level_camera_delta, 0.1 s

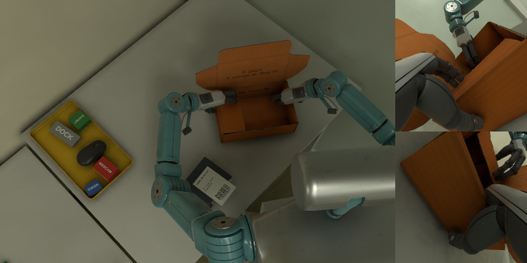R 298 1398 737, -9 92 37, -98 -3 -18, 18, tips 16 34 121, 21 64 122, 4 70 123. L 78 1359 695, 39 88 25, -85 45 -26, 70, tips 15 -6 125, 21 -91 125, 4 -90 125. Base. Camera 2180, -1 92 40, 100 1 0

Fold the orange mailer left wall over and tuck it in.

R498494500500499500482t502521492i500487497m500489498 L501508501502504510484t500493500i500504500m500502500 B500500500
